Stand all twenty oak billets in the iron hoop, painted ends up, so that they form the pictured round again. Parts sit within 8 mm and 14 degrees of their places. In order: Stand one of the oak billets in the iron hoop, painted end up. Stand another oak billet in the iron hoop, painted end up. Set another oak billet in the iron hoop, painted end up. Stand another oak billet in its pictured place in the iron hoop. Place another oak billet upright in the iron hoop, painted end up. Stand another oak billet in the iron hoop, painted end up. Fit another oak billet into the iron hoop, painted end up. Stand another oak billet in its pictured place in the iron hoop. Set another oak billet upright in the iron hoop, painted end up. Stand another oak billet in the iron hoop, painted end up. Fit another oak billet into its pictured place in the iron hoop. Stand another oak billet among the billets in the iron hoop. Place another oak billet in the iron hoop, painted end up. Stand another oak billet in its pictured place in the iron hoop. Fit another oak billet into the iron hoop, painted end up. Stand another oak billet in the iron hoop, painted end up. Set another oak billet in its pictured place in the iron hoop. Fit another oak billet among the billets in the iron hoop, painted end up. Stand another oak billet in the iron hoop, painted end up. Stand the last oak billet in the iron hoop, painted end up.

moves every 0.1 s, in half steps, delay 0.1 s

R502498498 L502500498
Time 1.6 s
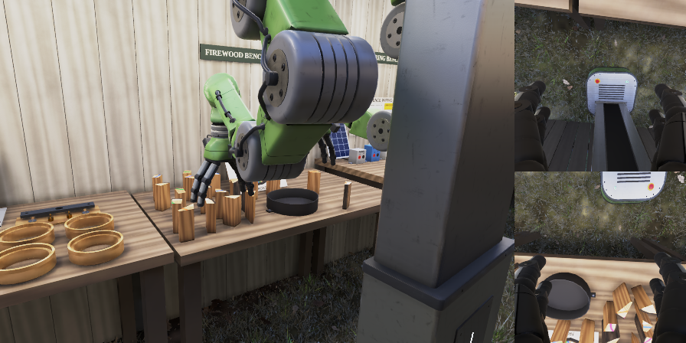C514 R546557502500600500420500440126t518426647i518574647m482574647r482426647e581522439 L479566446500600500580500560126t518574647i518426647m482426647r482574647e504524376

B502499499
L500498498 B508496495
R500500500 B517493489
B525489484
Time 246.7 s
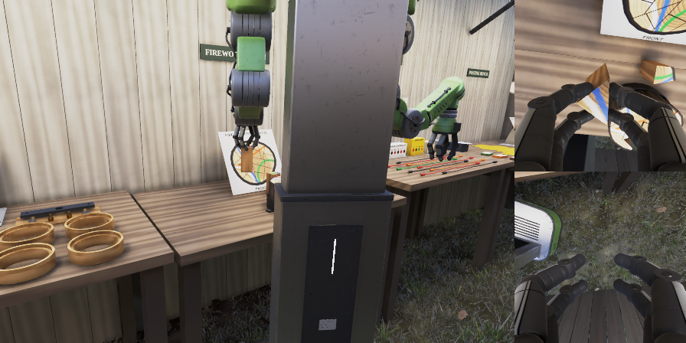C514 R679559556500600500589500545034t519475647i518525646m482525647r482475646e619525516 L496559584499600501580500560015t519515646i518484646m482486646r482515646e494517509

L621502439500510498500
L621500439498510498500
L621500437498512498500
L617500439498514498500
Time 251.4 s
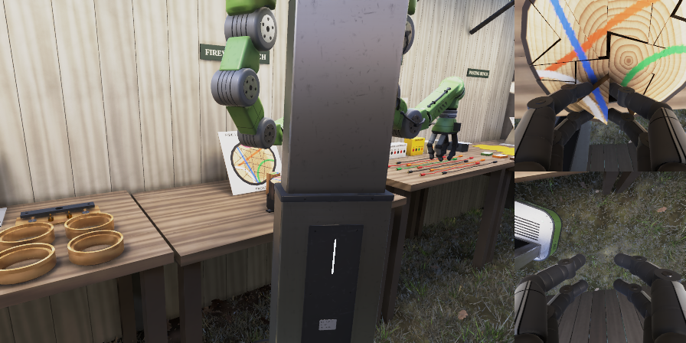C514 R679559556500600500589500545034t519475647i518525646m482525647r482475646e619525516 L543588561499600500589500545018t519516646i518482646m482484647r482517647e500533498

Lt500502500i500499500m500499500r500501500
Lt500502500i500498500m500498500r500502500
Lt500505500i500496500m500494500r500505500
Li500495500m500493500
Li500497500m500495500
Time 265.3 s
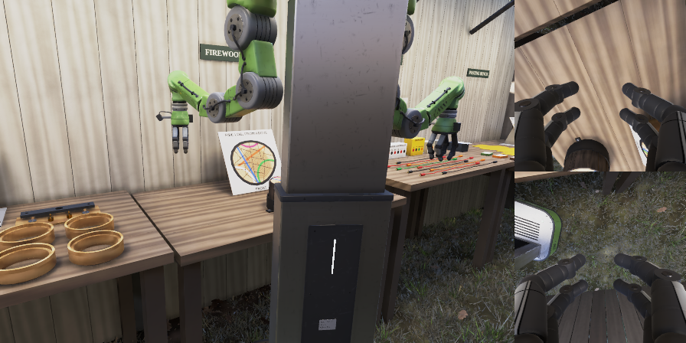C514 R679559556500600500589500545034t519475647i518525646m482525647r482475646e619525516 L424559568500600500483500599052t518534646i518466646m482466647r482534647e474515512

hold
hold
hold
hold
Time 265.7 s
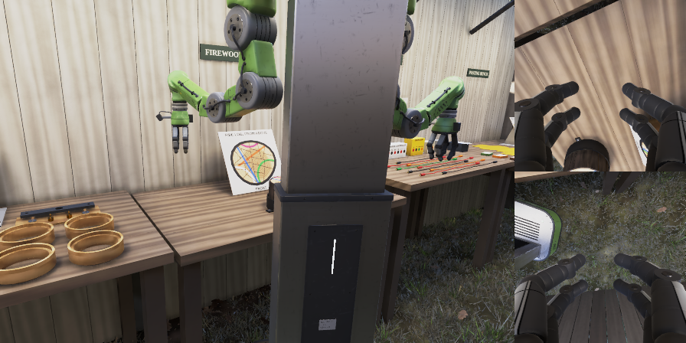C514 R679559556500600500589500545034t519475647i518525646m482525647r482475646e619525516 L424559568500600500483500599052t518534646i518466646m482466647r482534647e474515512

hold
hold
hold
hold
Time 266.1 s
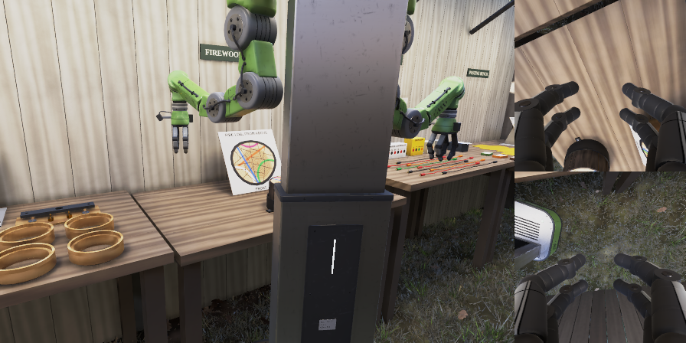C514 R679559556500600500589500545034t519475647i518525646m482525647r482475646e619525516 L424559568500600500483500599052t518534646i518466646m482466647r482534647e474515512

done
